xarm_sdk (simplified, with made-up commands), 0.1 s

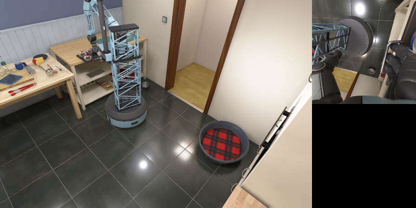R 290 231 865, -25 -6 -97, 93 28 -25, 124, tips 0 -75 176, 30 79 177, 0 73 178, -30 66 179. Base. Camera -1971 710 2085, 64 -40 -66, -49 -87 5
arm.set_servo_cartesian([289.6, 231.4, 865.1, -165.3, -0.6, 106.8])
arm.set_gripper_position(694)
arm.move_thumb(0.0, -74.8, 175.8)
arm.move_index(30.3, 79.0, 176.7)
arm.move_middle(0.0, 72.8, 178.2)
arm.move_ring(-30.3, 66.3, 179.1)
base.move(0.0, 0.0, 0.0)

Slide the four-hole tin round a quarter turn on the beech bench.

arm.set_servo_cartesian([292.4, 231.9, 888.7, -166.7, -0.3, 106.5])
arm.set_gripper_position(788)
arm.move_thumb(0.0, -84.1, 175.8)
arm.move_index(30.3, 84.8, 178.2)
arm.move_middle(0.0, 82.6, 178.2)
arm.move_ring(-30.3, 74.7, 180.2)
